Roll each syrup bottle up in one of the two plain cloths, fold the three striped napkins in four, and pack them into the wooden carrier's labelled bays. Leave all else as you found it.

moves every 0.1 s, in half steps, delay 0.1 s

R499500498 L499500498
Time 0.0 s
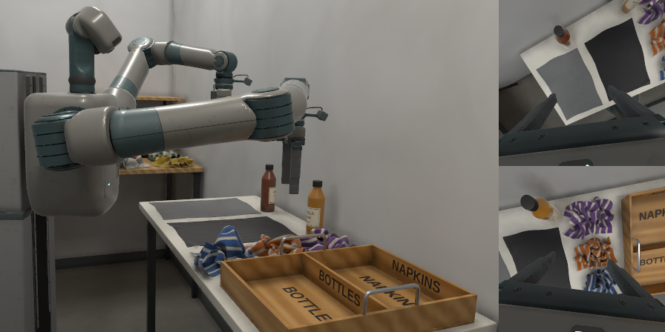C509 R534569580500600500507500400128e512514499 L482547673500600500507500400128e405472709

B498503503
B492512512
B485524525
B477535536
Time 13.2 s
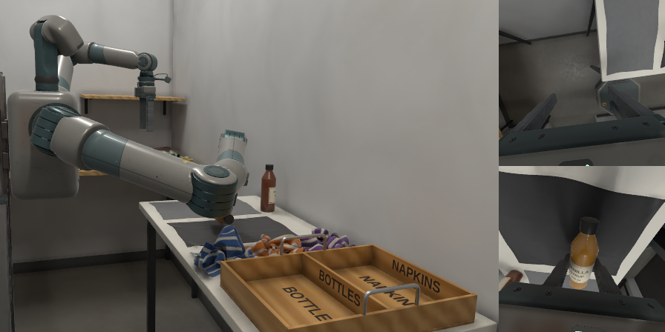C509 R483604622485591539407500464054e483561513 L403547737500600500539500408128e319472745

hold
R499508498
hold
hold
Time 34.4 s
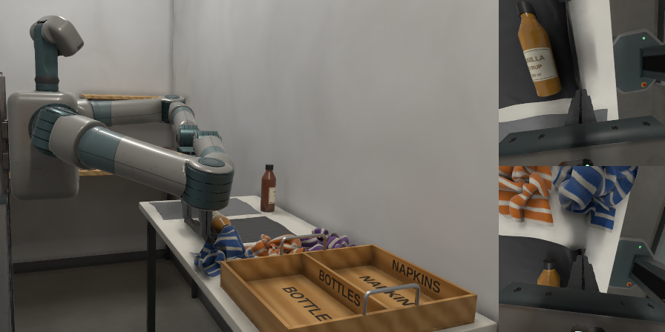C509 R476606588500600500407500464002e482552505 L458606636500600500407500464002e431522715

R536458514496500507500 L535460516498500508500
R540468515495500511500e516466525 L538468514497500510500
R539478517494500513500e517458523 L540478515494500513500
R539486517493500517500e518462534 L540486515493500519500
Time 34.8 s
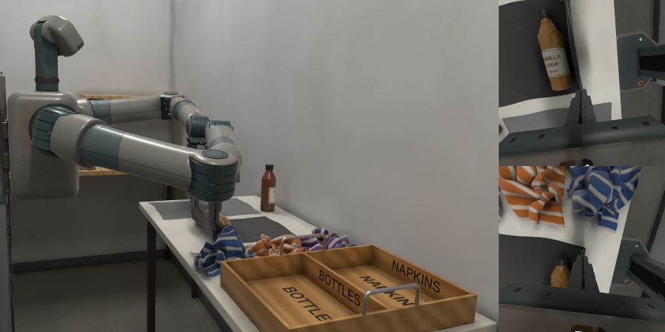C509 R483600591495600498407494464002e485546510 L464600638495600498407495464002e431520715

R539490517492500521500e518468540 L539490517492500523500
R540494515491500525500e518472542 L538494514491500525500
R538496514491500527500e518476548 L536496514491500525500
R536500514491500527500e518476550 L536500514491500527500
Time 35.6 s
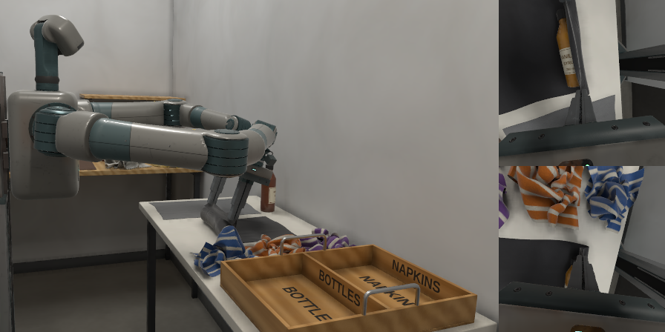C509 R496598596466593487413464467002e490536526 L477598643466593487413464467002e436529706

R528506510492500521500e512474557 L526508511493500519500
R527512509493500519500e511478559 L524512511493500519500
R527514509493500517500 L524514511493500517500
R525516509494500515500e507488560 L524516511495500517500e513518466
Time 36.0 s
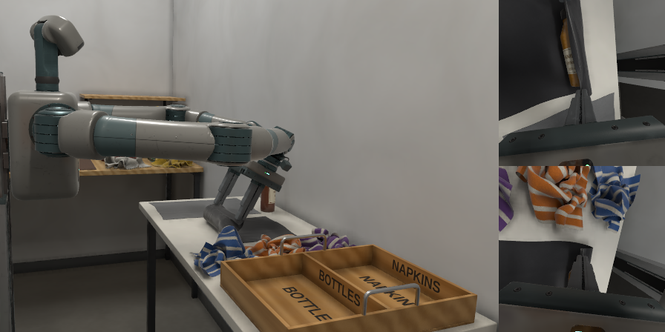C509 R500599597456588483418453469002e492533533 L481599645456588483417453469002e439532701

R521518508494500515500e504492557 L521518508496500515500e518526441
R517514507495500511500e505494551 L517514507497500512500
R513510506496498507500e502498540 L511512505498502508500
Re502496525 L505508503499500504500
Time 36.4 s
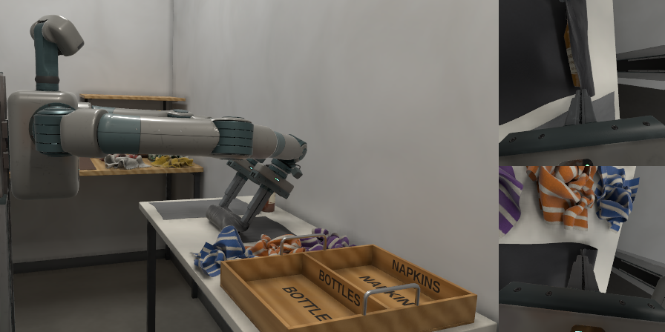C509 R504602599448583480423444471002e493532544 L486602646448583480423444470002e442537690

R502504501
L498502501
hold
hold
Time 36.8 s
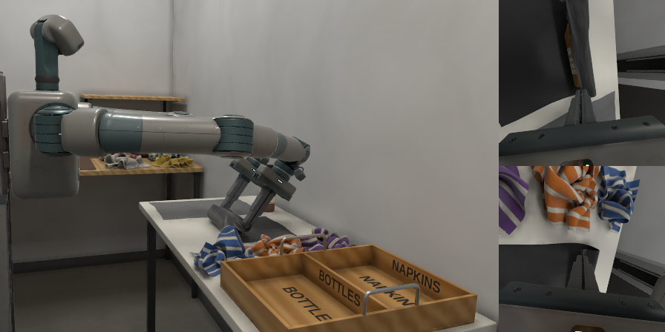C509 R505602599447582479423443471002e493531545 L486602646447582479423443470002e442537689

R501504502 L501504502
R505506503 L505506503
R509508504499500502500 L509510506
R513510506 L513510507502502501500
R515510506 L514512508
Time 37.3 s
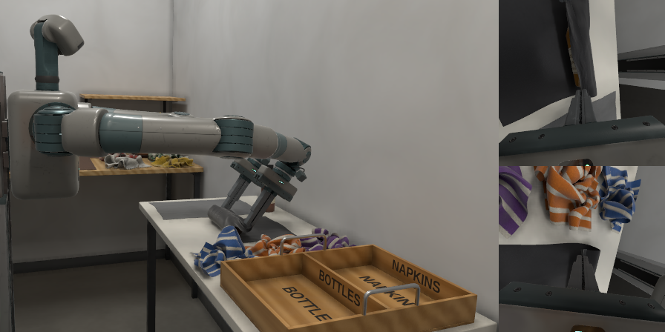C509 R506603600447582479423443471002e493532546 L487603647447582479423443470002e443538688

R515512504 L514512508
R514510504 L513512507
R510508503500500500516 L507510506499500502516
R506506502 L503506505
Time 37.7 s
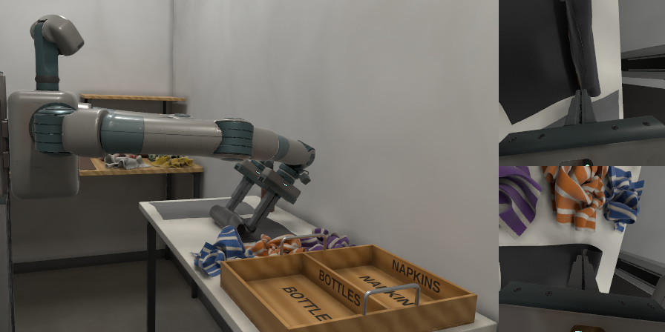C509 R509605601446582480424442471002e493534550 L491605648446582480423443471002e444540681

hold
hold
hold
R499500502 L498502499
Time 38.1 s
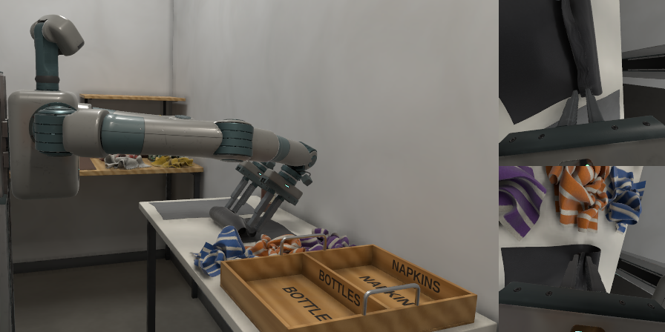C509 R510606601446582480424442471018e493534551 L491606649446581480424442471018e445540679

R499502502 L500502500
hold
hold
hold
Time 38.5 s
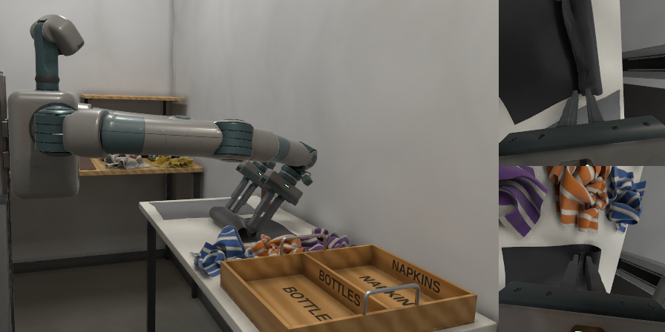C509 R510606601446582480424442471018e493534551 L491606649446582480424442471018e445541678

hold
hold
hold
L496500501
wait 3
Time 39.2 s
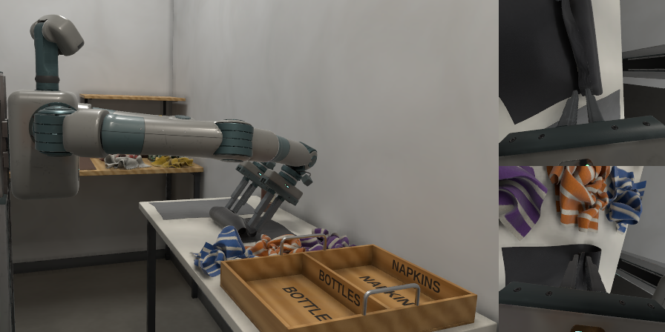C509 R510606601446582480424442471018e493534551 L491606649446582480424442471018e445540679

R505490503501500496503 L503492505502502494503
R511478505502502494504 L508480508503502488504
R518464509503502490500 L513468512505500483500
R520458509504500486506 L513460512508500479500
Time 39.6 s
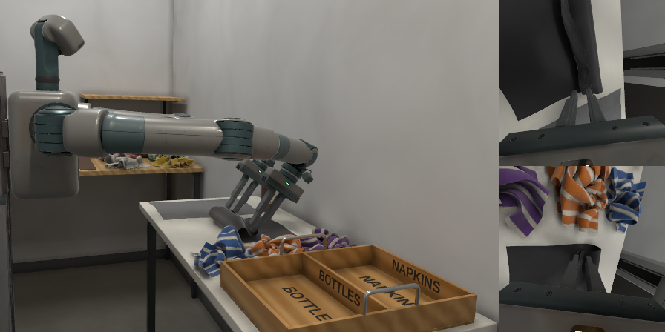C509 R512603602448583481422444471018e493532551 L493603650450585482421447470022e444537683

R519456507505500483500 L513458514508498477500
R515460506507498483504 L509458513509498475508
R507464504508492486500 L504460516508490477500e481450563
R501468504511484490504 L495462519509482482505
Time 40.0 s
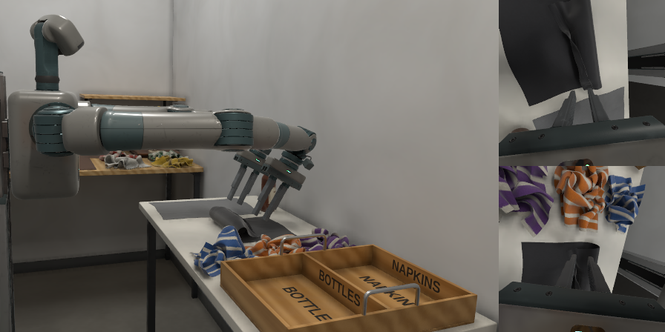C509 R515596603455588483418452469028e493528549 L495597652461591486415458467030e442531690

R494470507512476493500 L488464528510476484500
R490472506512472493504 L481464534512472485505
R485474509514468493500 L475464541512470485500
R483474510515466491504e496474482 L471464546510468484506
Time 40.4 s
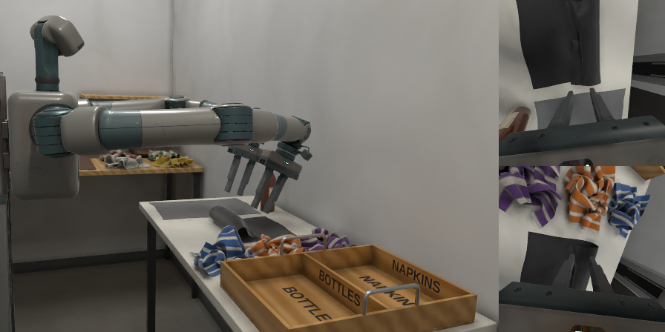C509 R514591604463591483422460452036e492523545 L493590658473596488418471451040e435521706

R482476512517464492500 L468466551511466482500
R480478513517462490503 L465468555513466483505
R477480515519462492500 L462468556513466483500e443454574
R477482517519462491504 L463470554513466483505e443454566
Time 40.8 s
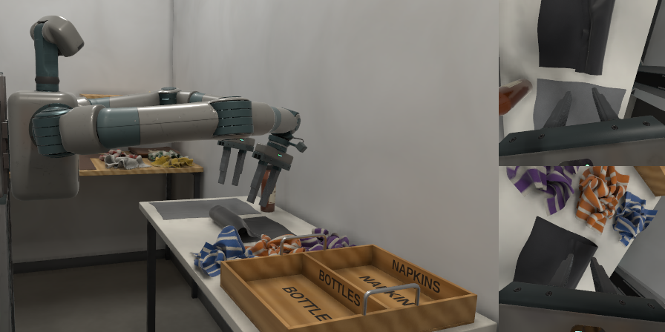C509 R512587606470594485431468435043e492520542 L488585665484598490426482435051e428516717

R475486516519462492500 L463472552513466483500
R475490516517462492504 L464478550513468483505
R477492517517462492500 L469480548512468485500
R477496517515464491500 L472482542510468484505
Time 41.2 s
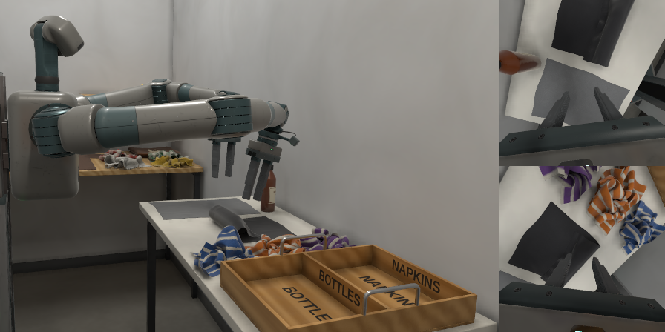C509 R508585609478597489447479418051e491518538 L482580674496600496439495421061e418508728

R477500517512464493500 L473484538507468483500
R473504518508462494503 L474486535503468480505
R472506521508460494500 L474488535501468480500
R467508522508458494500 L474486535499466479505e446482541
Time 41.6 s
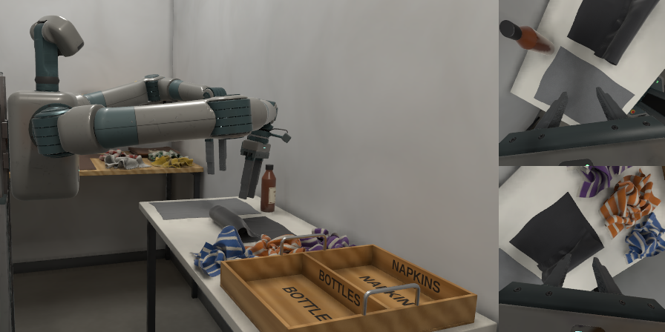C509 R503585612485599492469487406054e491519536 L477577682509600501457505410071e407504737

R467510522508458492500 L475488533499466479500
R465510524508458492503 L475486533500466477505
R466512526508458492500 L475488533500466477500
R466512526508458494500 L475490533502466478504
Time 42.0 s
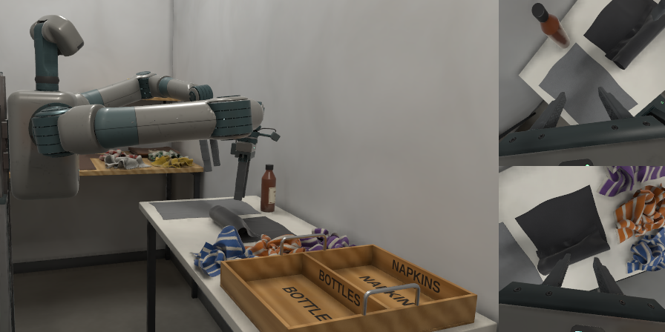C509 R498586617491599494493493400057e491519537 L473575688521598504478509403081e398501744

R466512526506460493500 L477490531501468480500
R466512526506462493504 L478490527501470480505
R467512524506464493500 L480490528501470482500
R469512523508466494500e501504511 L481492524500472484505
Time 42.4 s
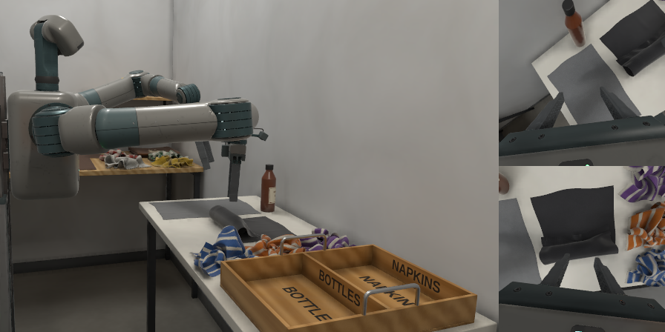C509 R493588621496600496513496401061e492520538 L470573692531595509495511401090e392501747

R472512520505470495500e501502511 L482492520500476485500
R476512519505476497503e501502511 L485494517500480485505
R480510513505480497500 L488496515501484490500
R485510510503484497500 L489498511500488492500
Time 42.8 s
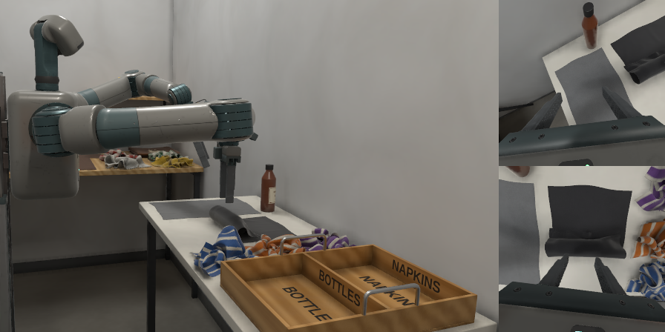C509 R488590624499600499531499405064e492521540 L467572696538591515511511401100e386501750

R490506506
hold
hold
hold
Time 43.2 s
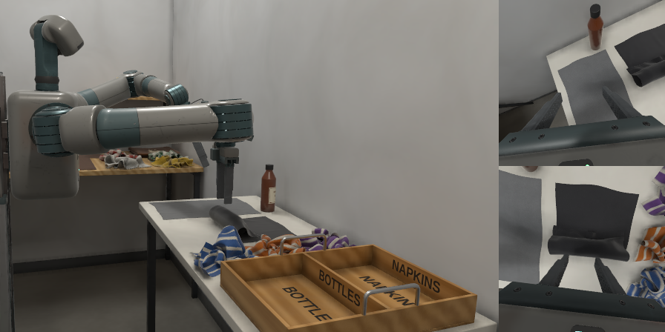C509 R487591625501600499535499406064e492521541 L466571697539591516514511402100e385501751

hold
hold
hold
L501502498
R499502498
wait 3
R488510497
R479518494502500501500
R472528490
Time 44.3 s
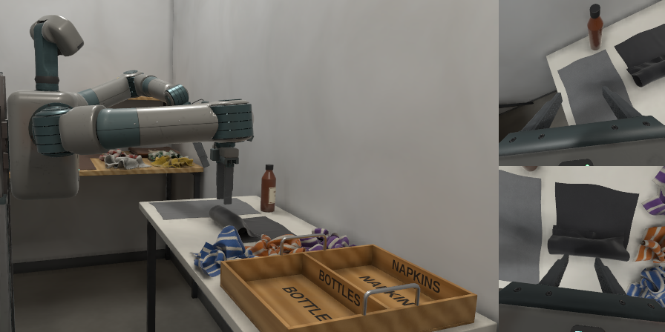C509 R487591625501600499535499406064e492521541 L466572697539591516514511402100e386501751

R472530490502498501500
R479530492
R488528497
R496524499
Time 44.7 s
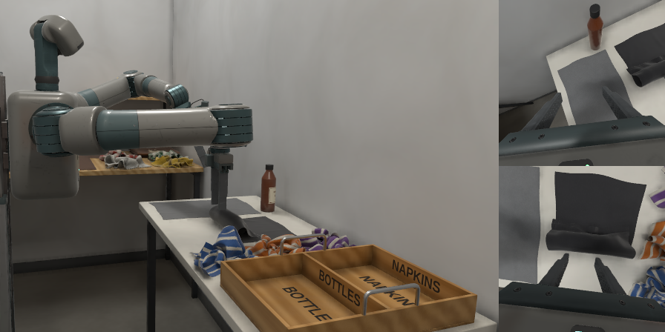C509 R482597624500600500536500407064e492525539 L466572697539591516514511402100e386501751

R502520501
R504516501
R504512501
R502508501
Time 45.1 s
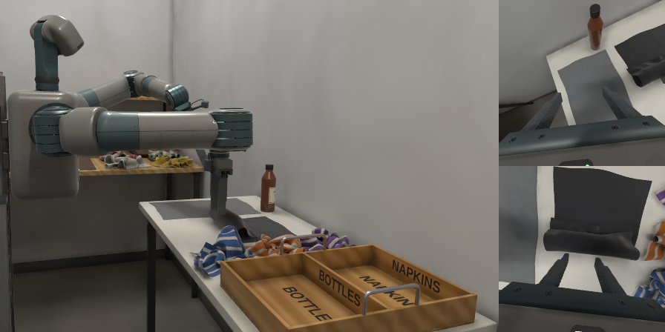C509 R483600624500600500536500407064e492527540 L466572697539591516514511402100e386501751

hold
hold
R498502499
hold
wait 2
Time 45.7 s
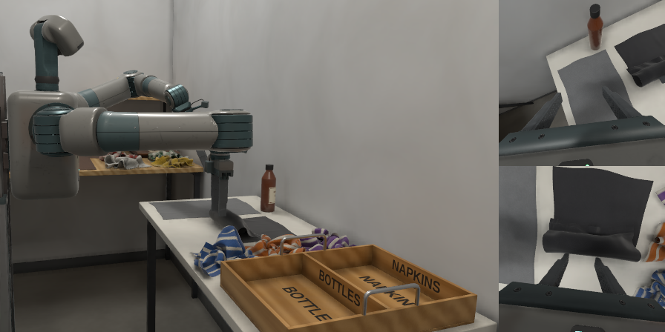C509 R483601624500600500536500407064e492527540 L466572697539591516514511402100e386501751

R498502499
R498504499
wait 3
R502502501
R506502502
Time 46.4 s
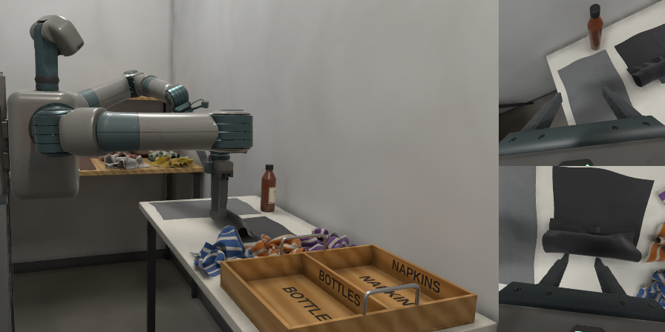C509 R483601624500600500536500407064e492527540 L466572697539591516514511402100e386501751

R512500503
R515498504
R517498507
R519500507
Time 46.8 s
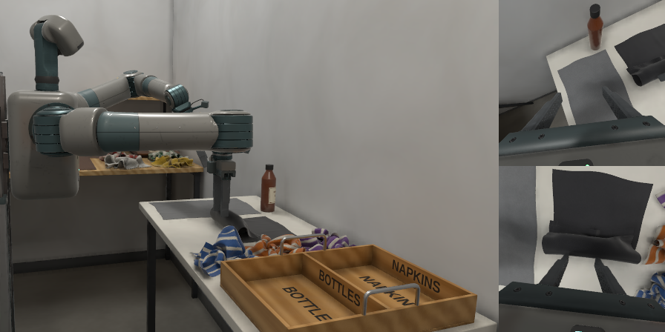C509 R485601625500600500536500407064e492527540 L466572697539591516514511402100e386501751

R521502508
R523502508
R523502508
R525502509
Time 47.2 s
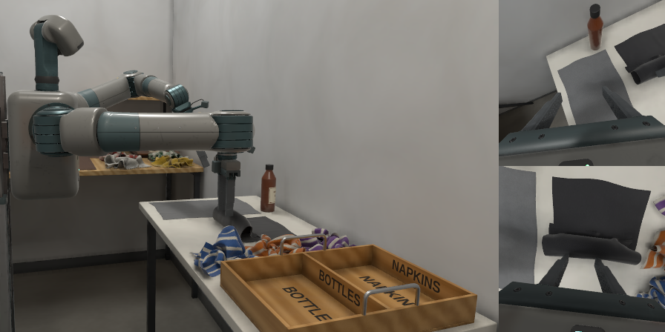C509 R489601626500600500536500407064e493528542 L466572697539591516514511402100e386501751

R525502509
R527504509
R527504509500500500500
R528504510
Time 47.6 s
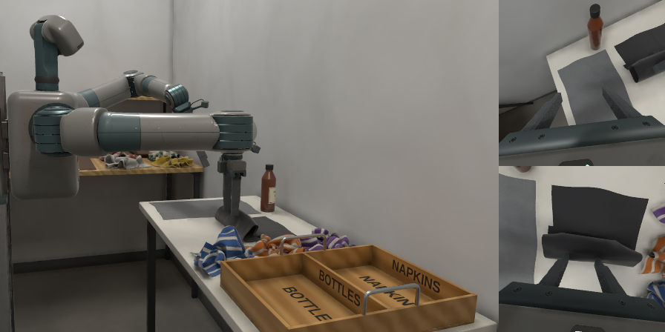C509 R494601628500600500536500407064e493528543 L466572697539591516514511402100e386501751

R528504510
R528502510
R528502510
R528502510
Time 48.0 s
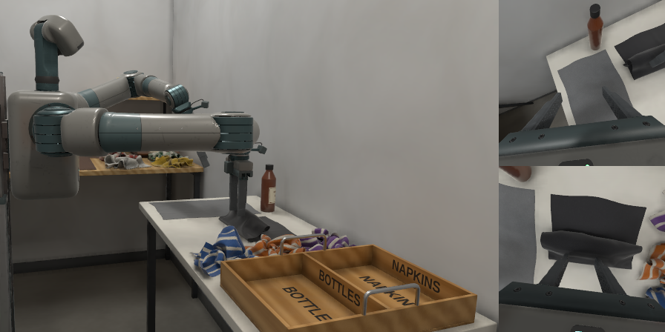C509 R498601630499600500536500407064e493529545 L467572697539591516514511402100e386501751

R528504510
R528506510
R528506510
R527506509
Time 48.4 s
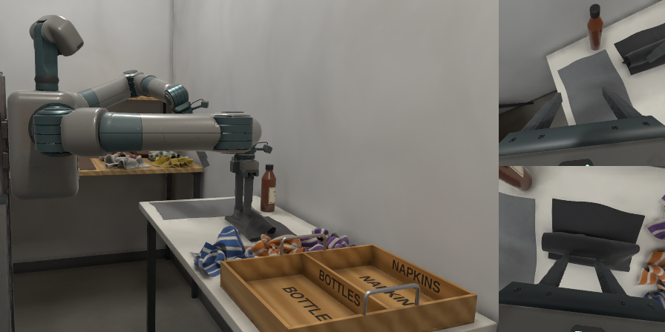C509 R504601632500600500536500407064e493529548 L466571697539591516514511402100e386501751

R525506509
R525508507
R523508506
R521508506
